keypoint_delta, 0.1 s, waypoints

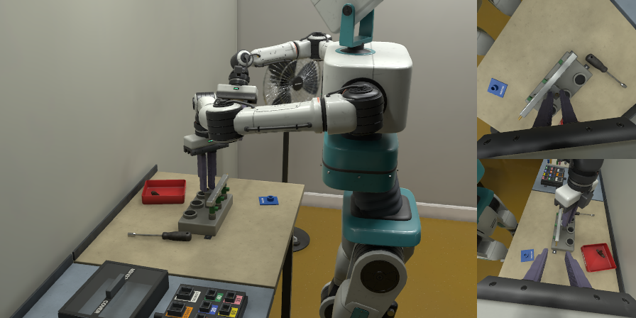R -24 607 1721, -13 82 -56, -98 0 22, 44. L -95 707 1553, 0 100 0, -80 0 -59, 18. Base. Camera 1588, 0 37 93, 100 0 0

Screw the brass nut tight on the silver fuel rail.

R500500500 L500500499508500497491500502 B500500500
